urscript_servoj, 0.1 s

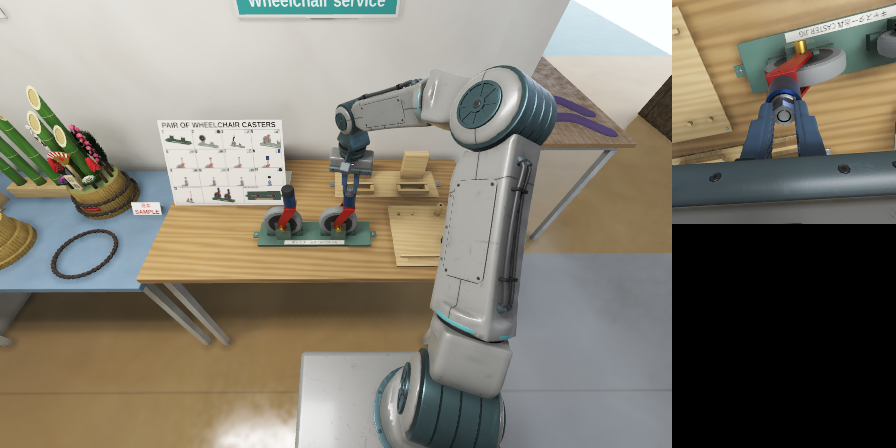R joints 17 44 43 91 -34 58 44, 605 110 215, 0 0 -100, 14 99 0, 18. Torso joints 601. Base. Head 0 51. Camera -1 150 799, 63 0 -78, 0 -100 0
servoj([0.3010, 0.7728, 0.7529, 1.5945, -0.5899, 1.0170, 0.7659])
rq_move(213)
set_torso([0.601])
set_base([0.000, 0.000, 0.0000])
set_head([0.0002, 0.8902])

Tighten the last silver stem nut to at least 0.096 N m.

servoj([0.2323, 0.7331, 0.6399, 1.5977, -0.5071, 0.9817, 1.2261])
rq_move(255)
set_base([0.000, 0.000, 0.0003])
